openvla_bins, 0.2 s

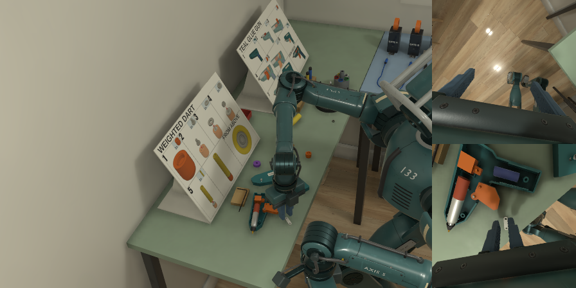R 210 209 1588, 10 74 66, 86 -40 32, 16. L 219 342 1142, 10 75 65, -13 -64 76, 110. Base. Camera 2068, -10 -75 -65

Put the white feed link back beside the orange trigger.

133 133 126 129 143 140 37 128 128 128 128 128 128 255 128 128 128
